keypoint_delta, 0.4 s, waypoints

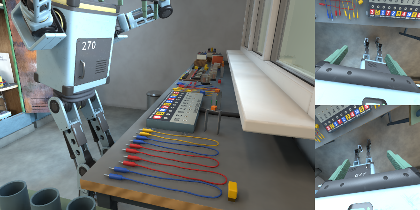R -179 -113 922, 0 100 0, -43 0 -90, 110. L -38 -79 1219, 0 100 0, -43 0 -90, 110. Base. Camera 347, 1 32 95, 100 -2 0

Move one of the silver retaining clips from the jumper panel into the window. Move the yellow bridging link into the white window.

R501500500 L501500500 B598446562
